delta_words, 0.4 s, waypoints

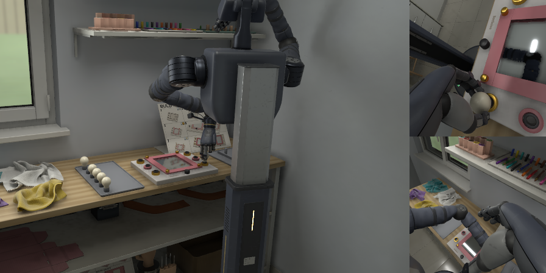R 102 45 1817, -26 87 -42, -85 0 52, 96, tips 15 -12 123, 21 106 124, 4 106 125, -13 107 122, -28 104 102. L 32 663 1921, 4 97 25, 13 -25 96, 30, tips 15 -24 124, 24 -69 125, 6 -69 125, -10 -43 56, -22 -42 51. Base. Camera 1503, 1 28 96, 100 -5 0

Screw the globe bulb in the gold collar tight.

R right 0 tipaway 0t500500500 L right 1 cw 5 open 5t500503500i500497500m500497500r500500500l501501500 B500500500
